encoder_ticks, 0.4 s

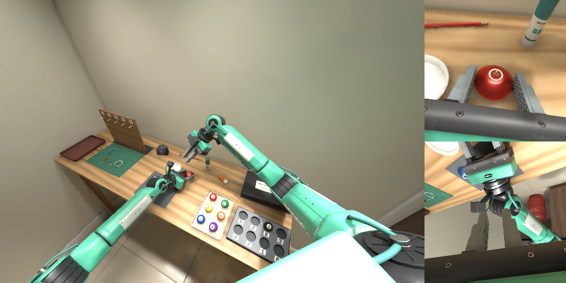R joints 45 24 -32 90 -102 90 114, 637 -88 1009, 0 68 -74, -95 -22 -20, 20. L joints 41 12 -60 69 -113 25 -31, 700 -91 817, 46 -75 -47, -85 -53 0, 54. Torso joints 704. Camera 137 -30 1506, 73 -26 -63, -34 -94 0
2557,2318,1682,3075,887,3070,3344,20,2510,2188,1362,2828,763,2335,1701,54,704

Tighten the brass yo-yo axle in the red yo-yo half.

2557,2318,1682,3075,887,3070,3344,20,2510,2185,1360,2820,771,2331,1691,45,704
